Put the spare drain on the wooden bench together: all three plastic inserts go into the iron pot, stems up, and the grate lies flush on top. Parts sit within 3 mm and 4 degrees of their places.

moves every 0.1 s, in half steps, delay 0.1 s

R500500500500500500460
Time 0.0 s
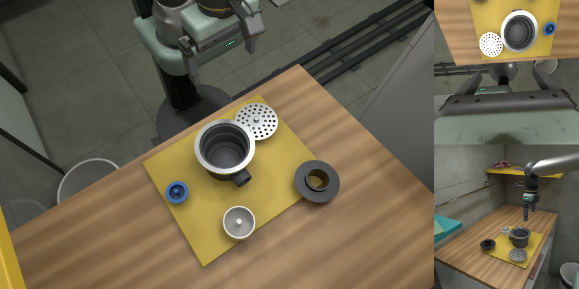C564 R497606340500600500417500445110e466533424

R501506490500500500460
R503516474500500500460
R504532450500500500460
R505544430500500500465
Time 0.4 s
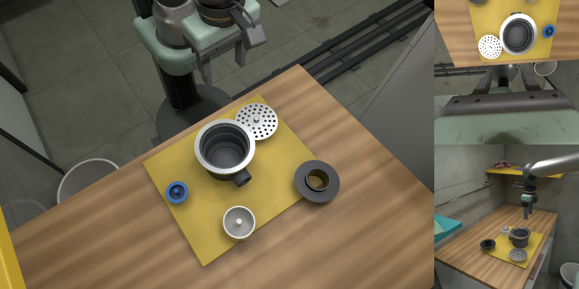C564 R497608336500600500417500445047e467533421

R506552418
R507552412
R505552412
R507554412
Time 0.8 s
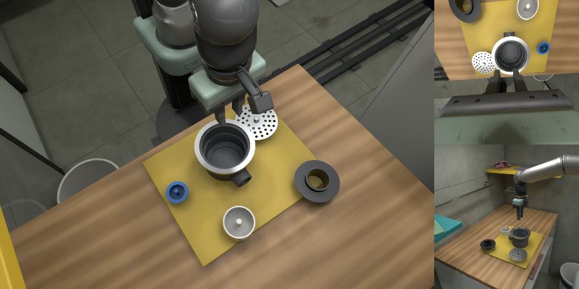C564 R499621316500600501417500445026e476539399

R507554412
R507554412
R507556412
R507556414
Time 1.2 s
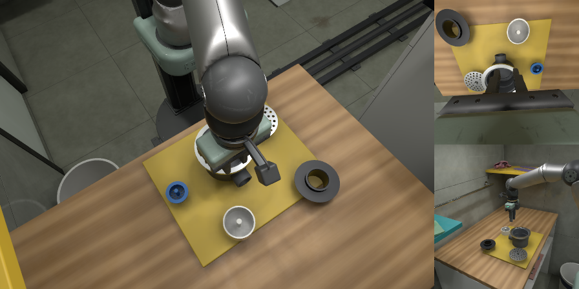C564 R501633296500600501417500445026e482549381

R506558418
R505562424
R503558444
R502546468
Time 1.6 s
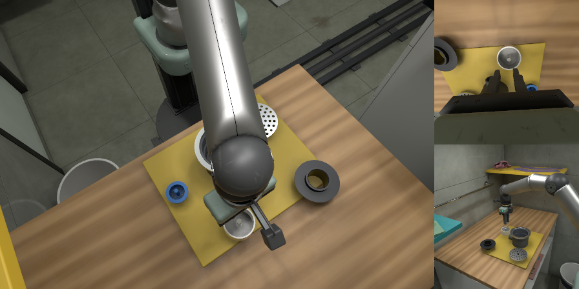C564 R502645282500600501417500445026e484559368

R502528486
R500512496498500500500
R500502500
hold
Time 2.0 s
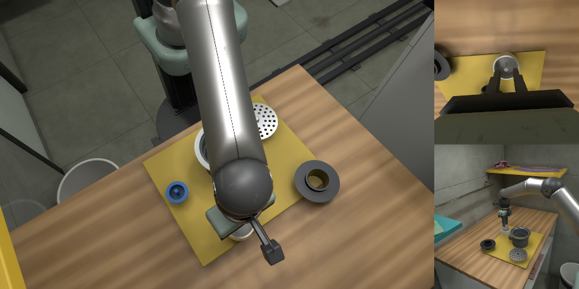C564 R503650279500600500417500445026e485564363

hold
R500508502
R499522506
R499534506
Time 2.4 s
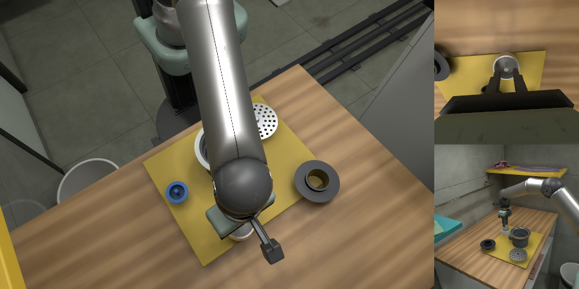C564 R503652279500600500417500445026e485564363

R500542502
R500536500
R500524500
R500512500
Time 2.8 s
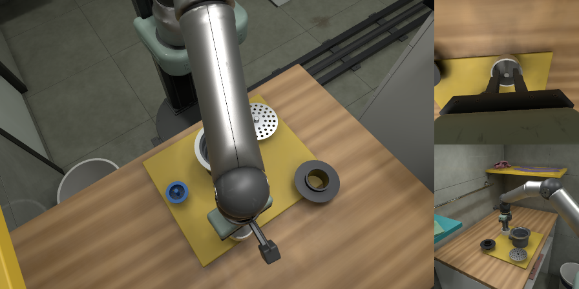C564 R502660280500600500417500445026e486566362

hold
hold
R500500500500500500473
hold
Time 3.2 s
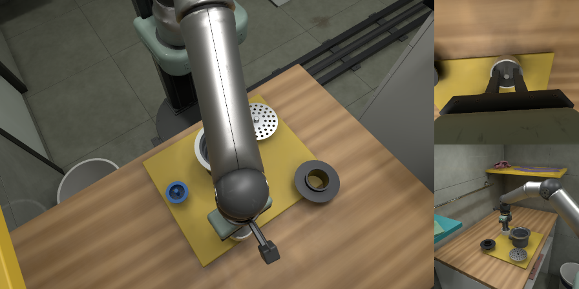C564 R503660280500600500417500445026e486566361

hold
hold
R500496500
R500482502
R500462502
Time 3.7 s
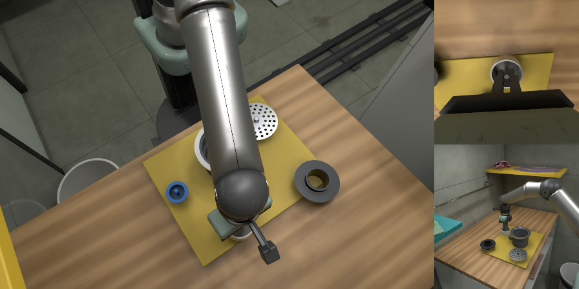C564 R502660280500600500417500445010e486566362

R499438506
R498422516
R496416530
R493422543
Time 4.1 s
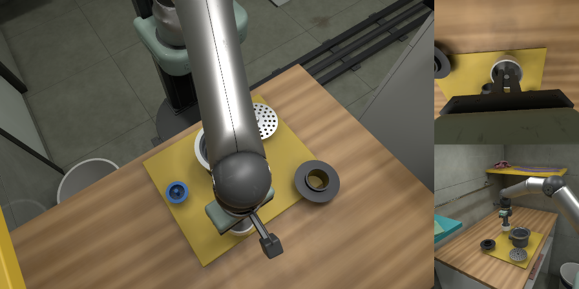C564 R502648282500600500417500445010e485561366

R490438561
R488458577
R487478587
R487492591
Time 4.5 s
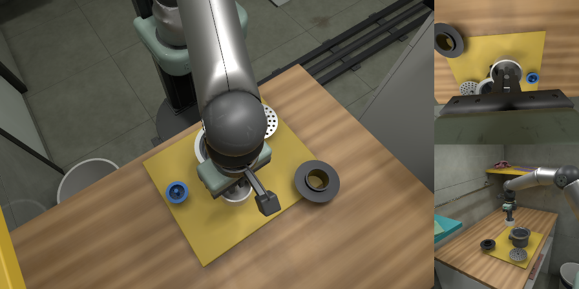C564 R500633297500600500417500445010e480547384

R487500589
R488506581
R491510559
R496510536
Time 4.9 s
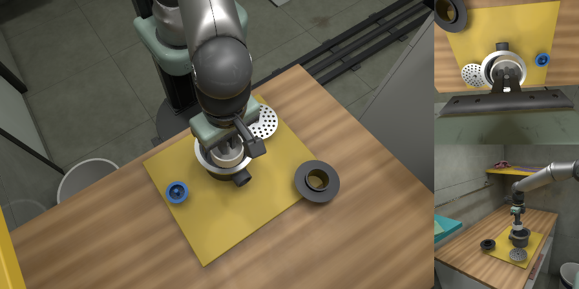C564 R497634315500600500417500445010e476539397

R498506516
hold
hold
R500504498
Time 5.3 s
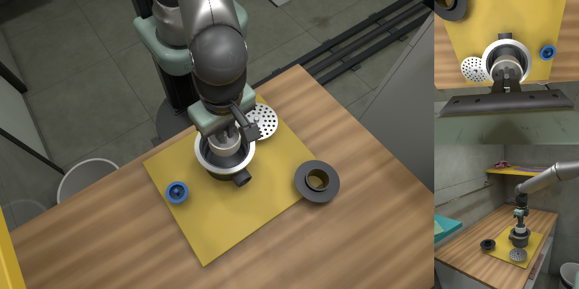C564 R496635318500600500417500445010e476539398

R500516500
R500534500
R500552500
R500564498
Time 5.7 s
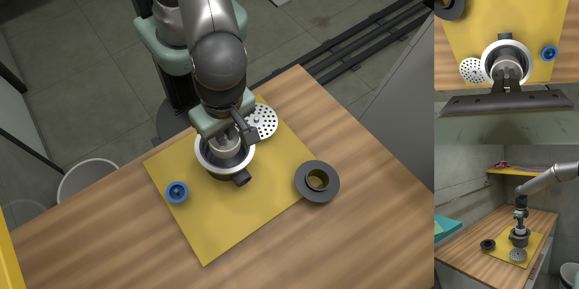C564 R496640318500600500417500445010e477540395

R500568500
R500564500
R500550500
R500534500
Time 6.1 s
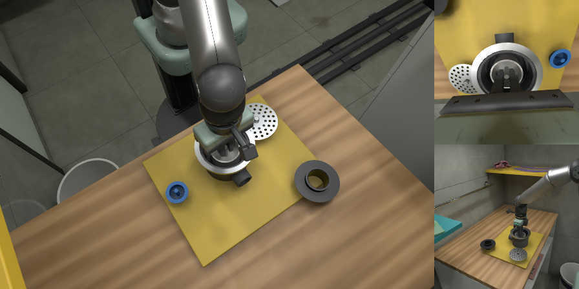C564 R496653318500600500417500445010e479543390

R500522500
R500516500
R500508500
hold
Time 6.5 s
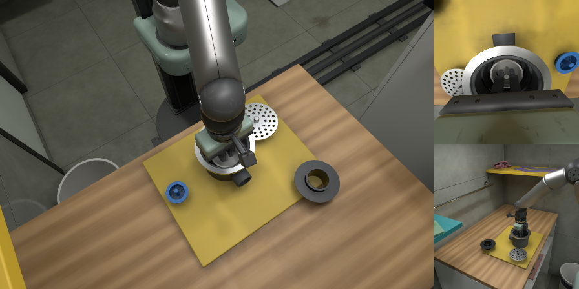C564 R496659318500600500417500445010e480544388

R500502500
hold
R500502500500500500515
hold
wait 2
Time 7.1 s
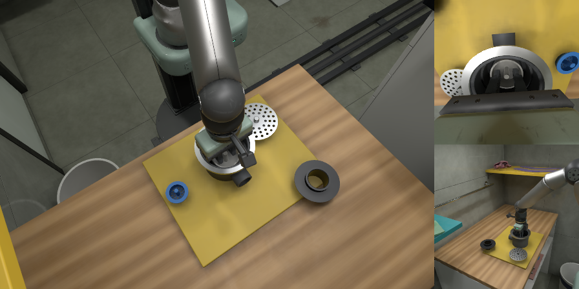C564 R496659318500600500417500445025e480545387

R500496500
R500480500
R500460500
R500436500
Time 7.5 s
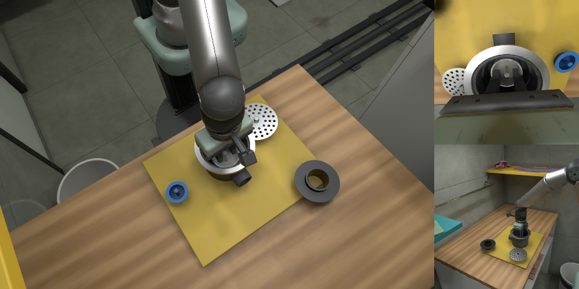C564 R496656318500600500417500445025e480544388

R506420499
R527428491
R553454482500500500540
R576482473500500500540
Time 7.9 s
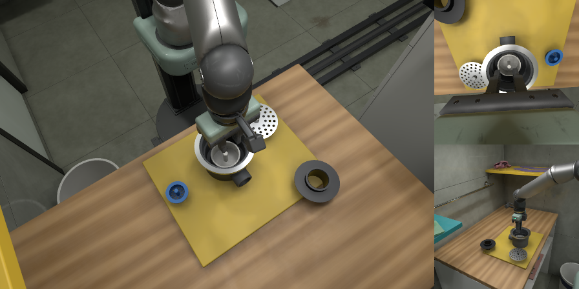C564 R502640316500600500417500445033e479541394

R591500469500500500538
R597508466
R597508466
R597508468
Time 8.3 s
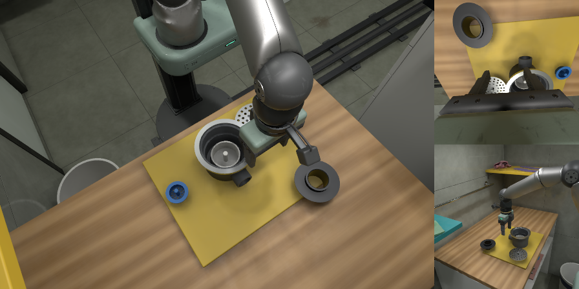C564 R520641310500600500417500445071e486546388

R597512468
R593518469
R582526472
R555532481
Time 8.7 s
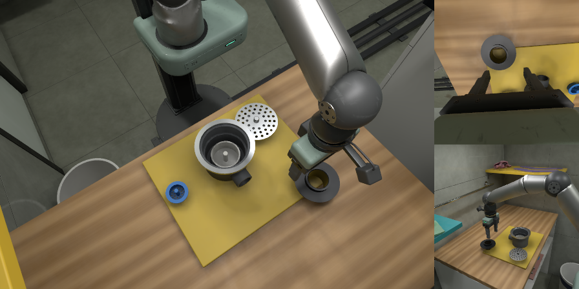C564 R543645303500600500417500445071e500558377

R528532489
R508520497
hold
R500500500
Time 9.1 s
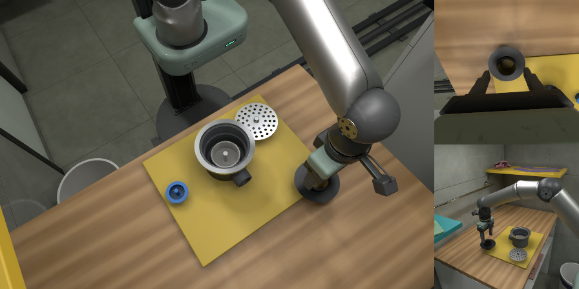C564 R547649302500600500417500445071e502561375

hold
R500502500
R498514500
R498528500
R500538500
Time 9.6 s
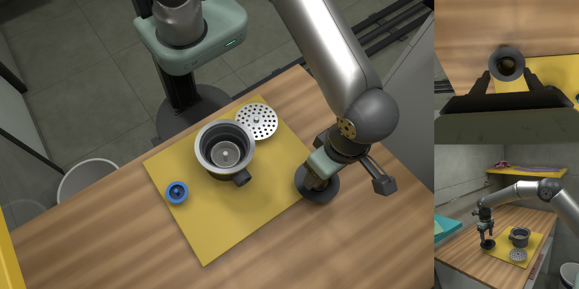C564 R547650302500600500417500445071e502561375

R500540500
R500530500
R500518500
hold
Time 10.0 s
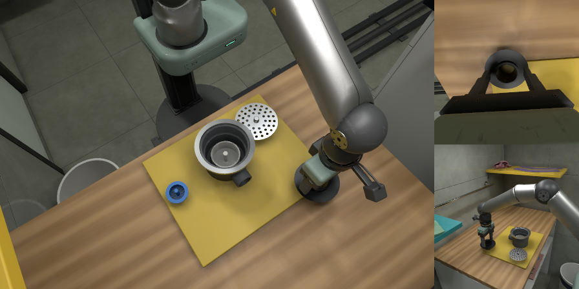C564 R547659302500600500417500445071e504564373

hold
R500500500500500500460
R500500500500500500460
R500500500500500500460
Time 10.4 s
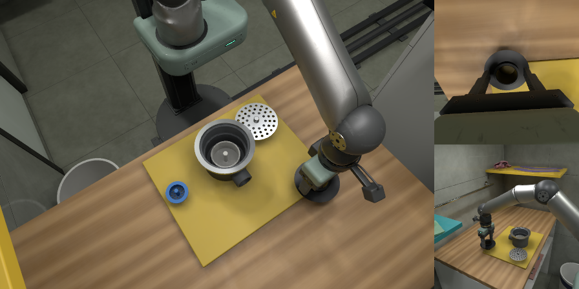C564 R547659302500600500417500445054e504564373

R500500500500500500490
R500496500500500500490
R498480500500500500490
R494456501
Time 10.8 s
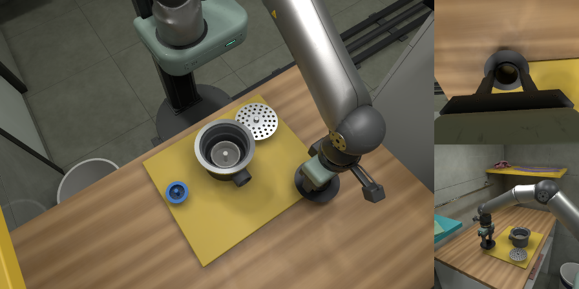C564 R547659302500600500417500445052e504564373

R481432508
R464416514
R441420521
R424434525
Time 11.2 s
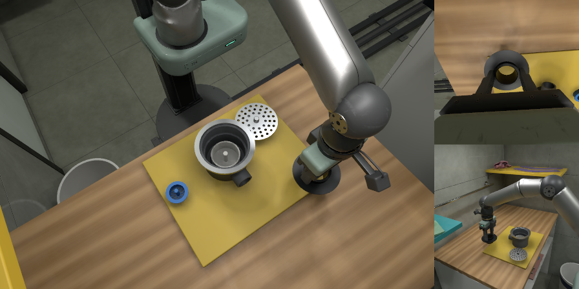C564 R541643304500600499417500445052e496554380

R412454529
R403470532
R401480534
R401484536
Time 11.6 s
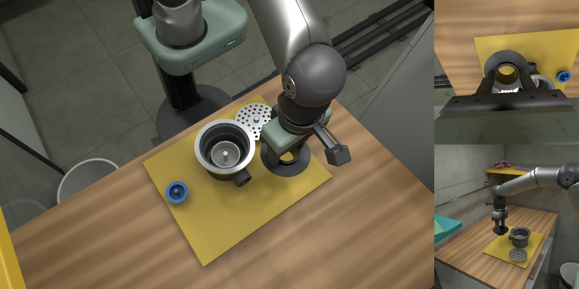C564 R521634310500600499417500445052e485544390

R403488534
R407492531
R431504524
R458512515
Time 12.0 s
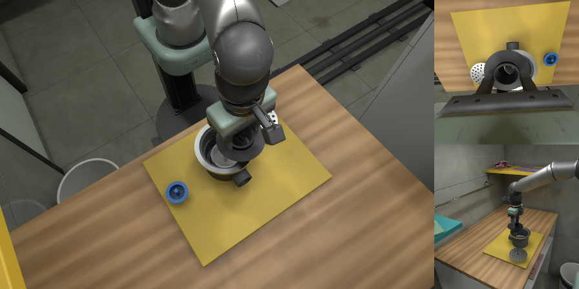C564 R502632316501600500417500445052e477540397

R481510506
hold
R500500500
hold
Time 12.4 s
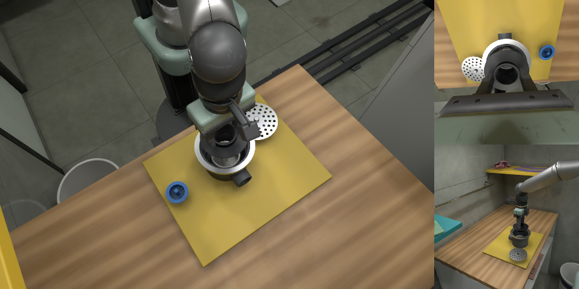C564 R496634318500600500417500445052e475539399

R500504500
R500520500
R500538500
R500544500
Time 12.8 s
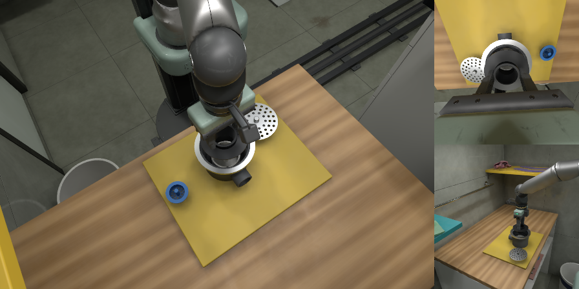C564 R496638318500600500417500445052e476539397

R500542500
R500534500
R500528500
R500530500
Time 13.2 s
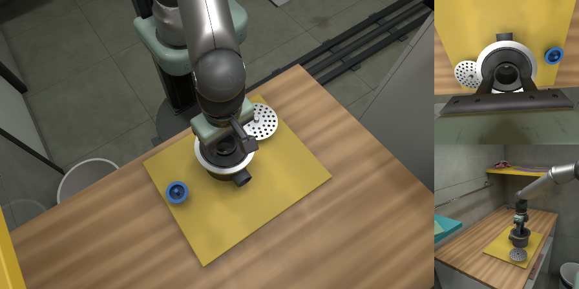C564 R496645318500600500417500445052e477541395

R500534500
R500530500
R500522500
hold
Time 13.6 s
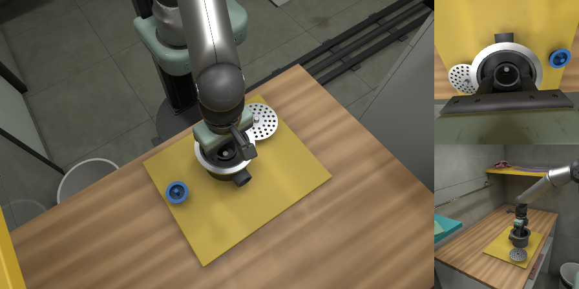C564 R496652318500600500417500445052e478542391

R500502500
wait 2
R500502500500500500510
R500502500500500500509
hold
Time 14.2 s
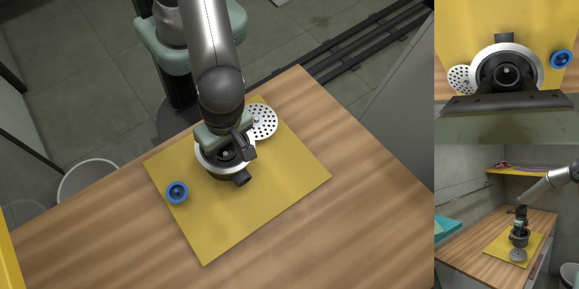C564 R496653318500600500417500445062e478543391

hold
R500490500
R500474500
R500452500
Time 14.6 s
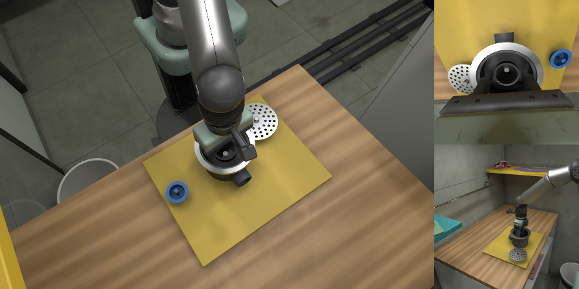C564 R496651318500600500417500445061e478542391

R500436500
R491438493500500500469
R474458481
R454484468
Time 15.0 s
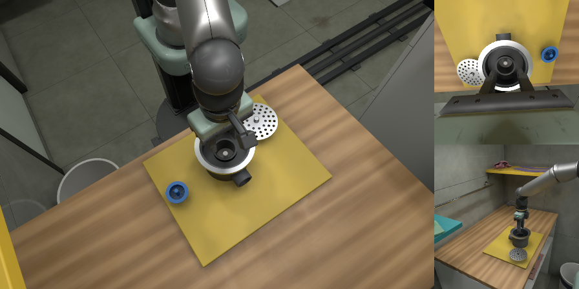C564 R495639317500600500417500445030e476540396

R435502456
R422512446
R418520443
R426532448
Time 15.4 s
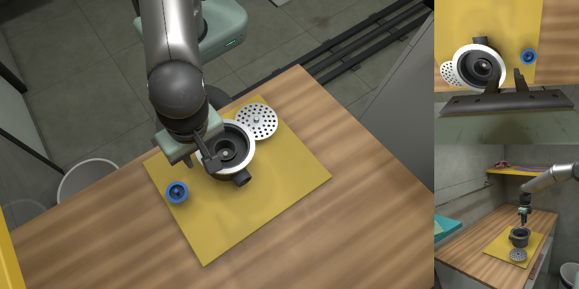C564 R478640305500600500417500445030e473544387

R437548456
R457552470
R478546485
R495530495
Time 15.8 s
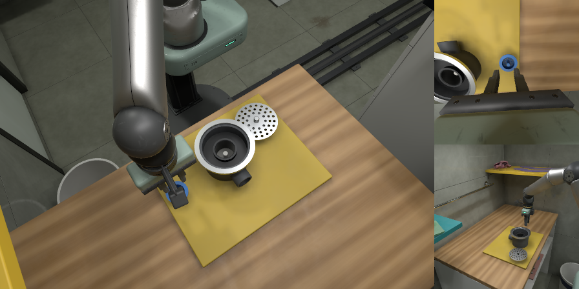C564 R468650298500600500417500445030e470549378

R498514500
R500502500
hold
hold
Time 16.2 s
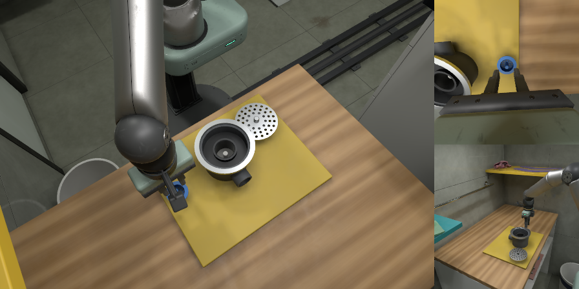C564 R468652298500600500417500445030e470549377

hold
R500512500
R500526500
R500536500
R500536500
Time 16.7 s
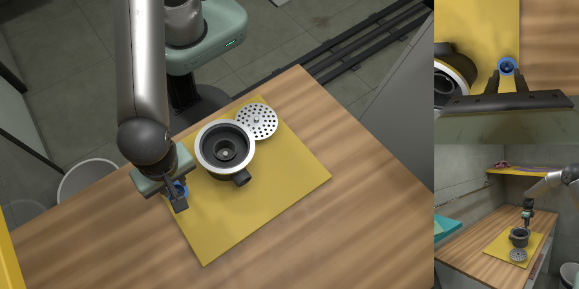C564 R468656298500600500417500445030e471551375

R500528500
R500518500
R500508500
hold
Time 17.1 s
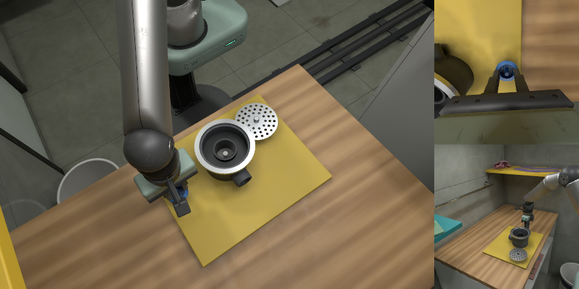C564 R468661298500600500417500445030e471552373

hold
R500500500500500500470
hold
hold
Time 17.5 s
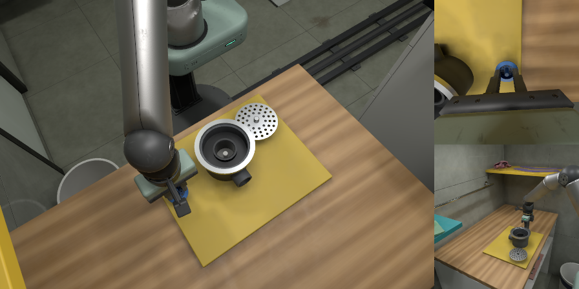C564 R468661298500600500417500445008e471552373

hold
R500488500
R500470500
R505446505
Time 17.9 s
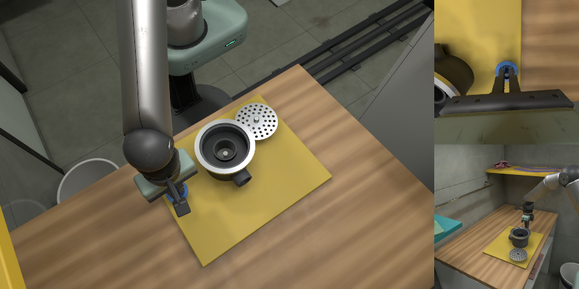C564 R468659298500600500417500445008e471552374

R511422509
R524410517
R539416527
R558434539
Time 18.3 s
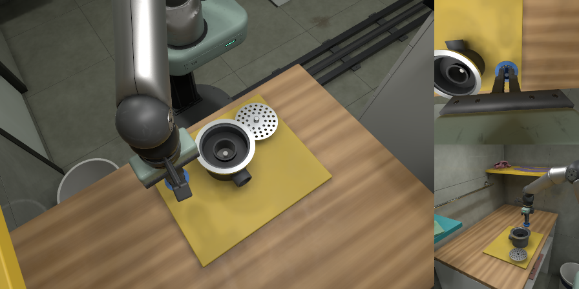C564 R472643301500600500417500445008e471546382

R570456549
R578476554
R580490556
R569502547
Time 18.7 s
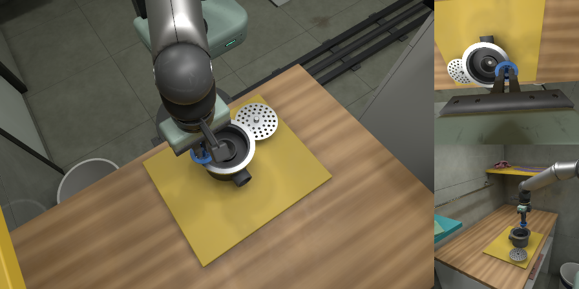C564 R487634312500600500417500445008e474541394

R546512532
R524514517
hold
hold
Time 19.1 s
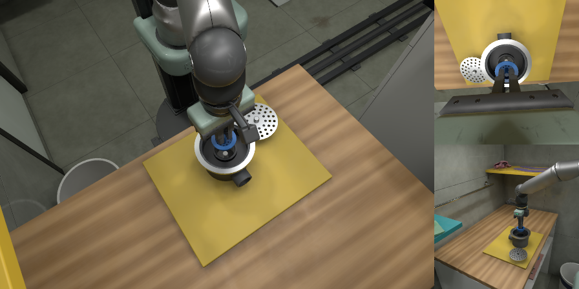C564 R496636318500600500417500445008e476539398

hold
R500518500
R500534500
R500538498
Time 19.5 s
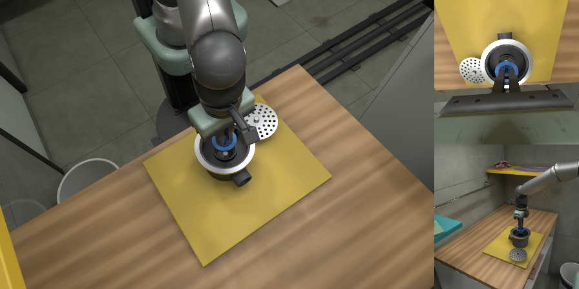C564 R496639319500600500417500445008e476539397

R500534500
R500530500
R500524500
R500520500
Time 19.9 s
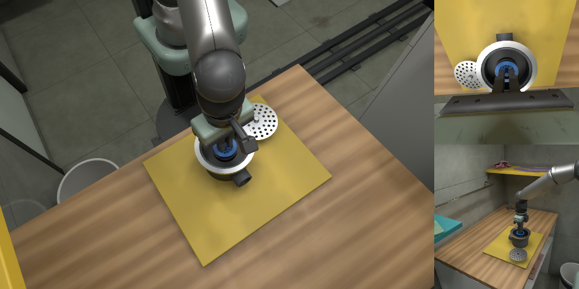C564 R496646318500600500417500445008e477541394

R500518500
R500510500
hold
hold
R500502500500500500521
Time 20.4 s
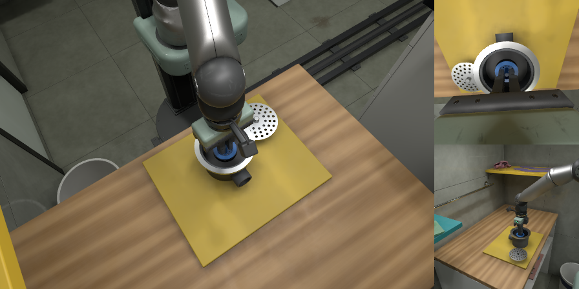C564 R496648318500600500417500445008e478541393

hold
hold
hold
R500490500
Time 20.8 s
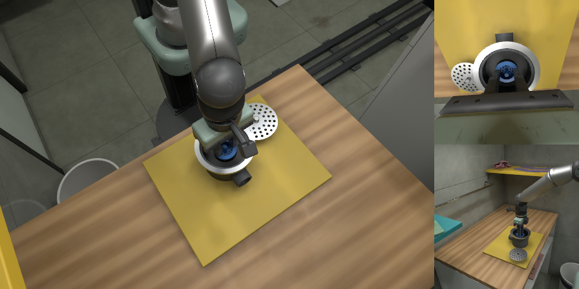C564 R496649318500600500417500445029e478542393

R500476500
R509466511
R523466527
R538472547500500500504
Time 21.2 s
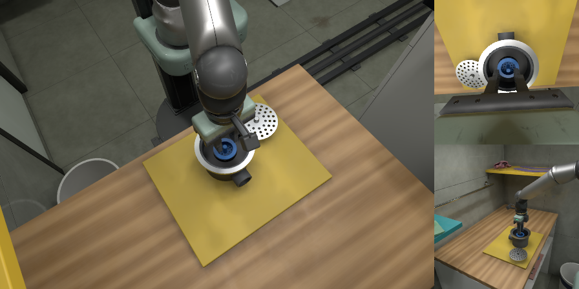C564 R498642321500600500417500445029e477539397

R553480563
R558492570
R560504570
R553522561
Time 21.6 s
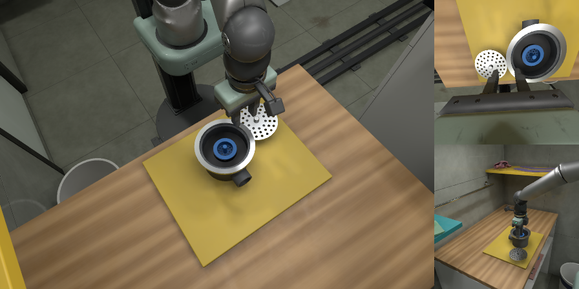C564 R509640334500600500417500445033e477537405

R538546547
R523556527
R510548513
R503530504
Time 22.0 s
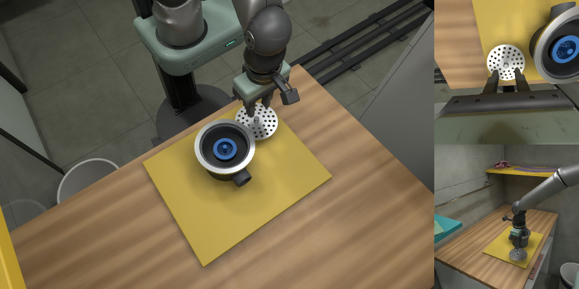C564 R516651343500600500417500445033e480537406

hold
hold
R498500500
hold
hold
